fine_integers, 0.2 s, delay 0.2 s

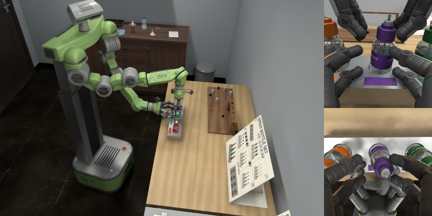R 635 48 116, 0 0 -100, 21 -98 0, 37, tips 18 -29 146, 18 24 144, -18 27 146, -18 -28 146. L 610 46 68, 98 20 -8, 20 -98 0, 36, tips 19 22 144, 18 -30 146, -18 -32 146, -18 31 146. Base. Camera 949 -1289 1254, -23 73 -65, 95 32 2
63514,4753,11594,31219,3370,13,3692,1831,-2930,14571,1842,2363,14359,-1842,2742,14597,-1842,-2768,14625,60999,4557,6814,-22029,-2256,-20356,3617,1867,2229,14369,1842,-2988,14600,-1842,-3167,14601,-1842,3137,14623,0,0,0

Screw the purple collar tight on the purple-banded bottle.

63527,4619,11711,31228,3352,16,4048,1831,-2830,14671,1842,2840,14603,-1842,2807,14687,-1842,-2794,14700,61027,4199,6823,-22065,-2186,-20358,5641,1869,3626,14656,1842,-3509,14672,-1842,-4367,14701,-1842,3693,14680,-1,-5,-7
